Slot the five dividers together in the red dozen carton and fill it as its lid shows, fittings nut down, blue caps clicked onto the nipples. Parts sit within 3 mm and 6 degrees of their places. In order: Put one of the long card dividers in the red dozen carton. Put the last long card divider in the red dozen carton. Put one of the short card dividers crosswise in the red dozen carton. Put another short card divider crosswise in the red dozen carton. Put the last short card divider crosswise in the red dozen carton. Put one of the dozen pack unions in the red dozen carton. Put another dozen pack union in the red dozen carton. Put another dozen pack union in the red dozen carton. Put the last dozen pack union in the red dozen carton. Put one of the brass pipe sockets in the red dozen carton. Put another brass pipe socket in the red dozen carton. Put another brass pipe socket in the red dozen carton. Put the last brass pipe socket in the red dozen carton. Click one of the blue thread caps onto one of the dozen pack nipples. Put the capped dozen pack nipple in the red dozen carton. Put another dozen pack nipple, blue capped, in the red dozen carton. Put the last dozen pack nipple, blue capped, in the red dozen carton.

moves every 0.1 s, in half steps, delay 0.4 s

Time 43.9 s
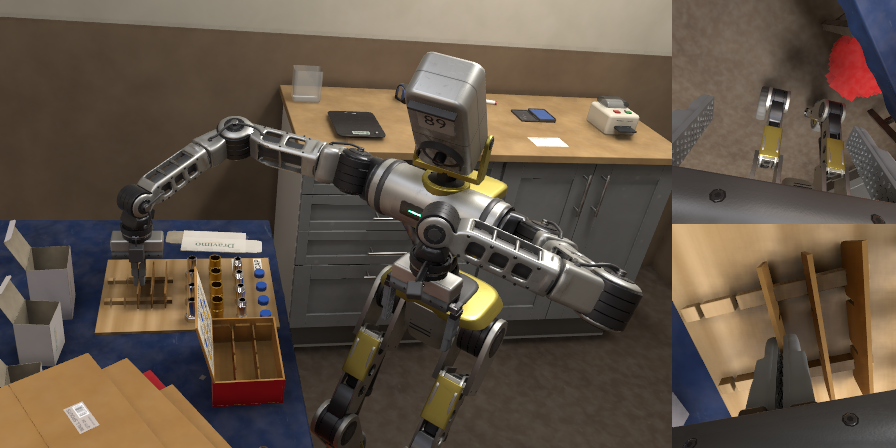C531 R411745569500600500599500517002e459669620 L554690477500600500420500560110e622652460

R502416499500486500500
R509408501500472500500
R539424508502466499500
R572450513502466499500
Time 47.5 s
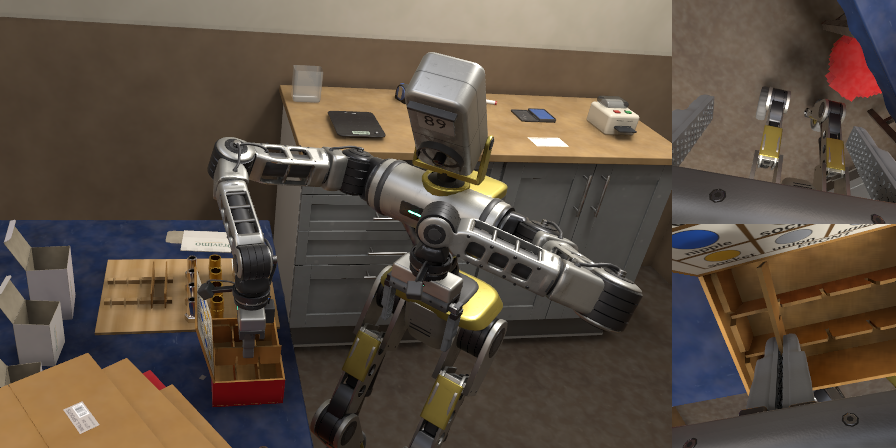C531 R481733502500600500483500599002e462661570 L554690477500600500420500560110e622652460

R500518500
hold
hold
R500502500500500500512
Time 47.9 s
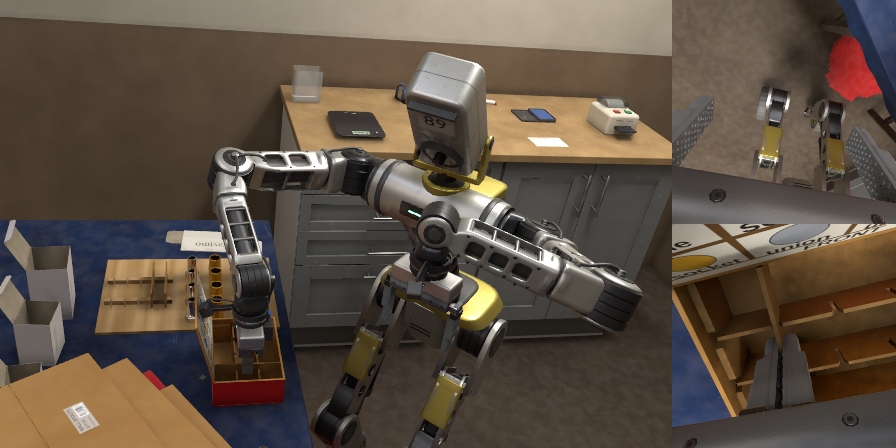C531 R481744502500600500483500599002e462667568 L554690477500600500420500560110e622652460

hold
hold
hold
R502492499
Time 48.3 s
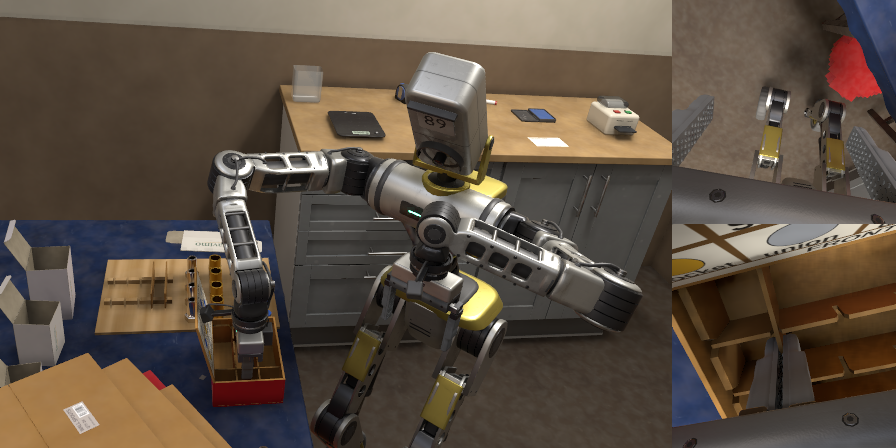C531 R481746502500600500483500599002e462668568 L554690477500600500420500560110e622652460

R502466499
R499436503500504500500
R493422515500518500500
R488422532500532500500e491454541
R481438553502538499500
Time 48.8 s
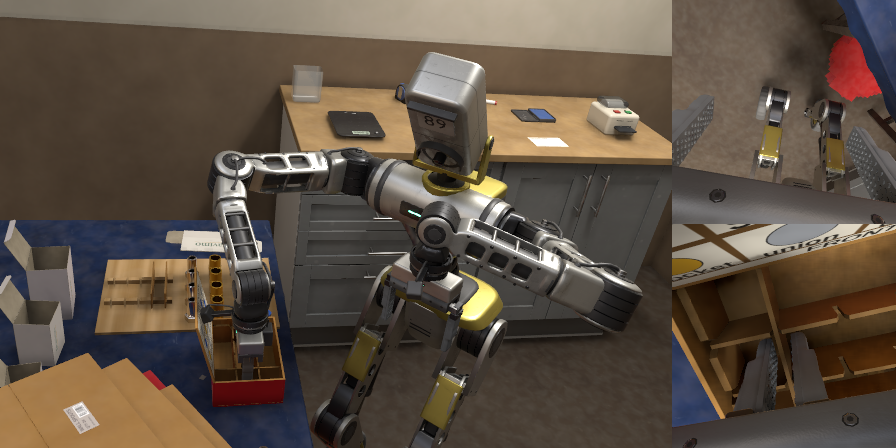C531 R481745502500600500483500599014e462667568 L554690477500600500420500560110e622652460

R474456571502538499510
R471474580500538500500
R468486583500538500500
R468494583502538499500
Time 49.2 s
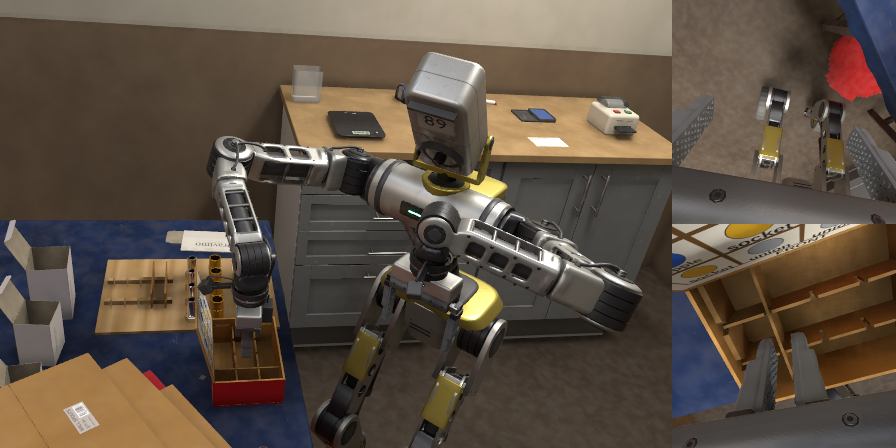C531 R479730505500600499496501600014e461660573 L554690477500600500420500560110e622652460

R466498584502540499500
R462500583500540500500
R456500581500538500500
R451500579502538499500
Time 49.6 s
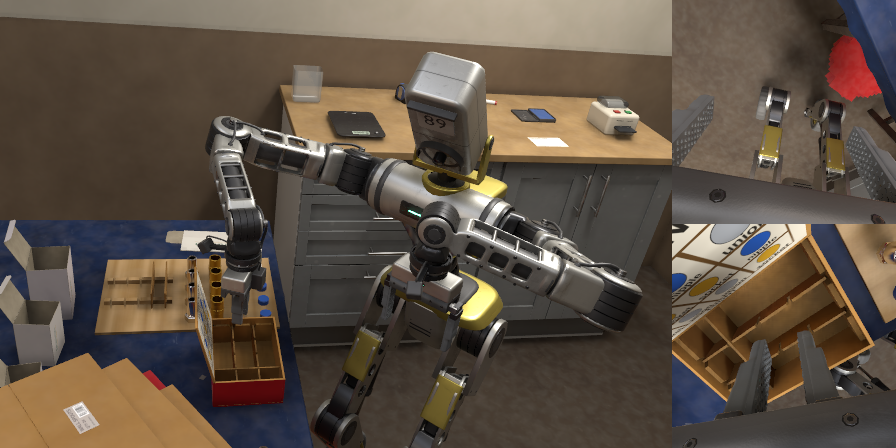C531 R473723522500600499525501597024e457657592 L554690477500600500420500560110e622652460

R447502574502538499500
R441502567500538500500
R432500560501538502500
R424498548503540501500
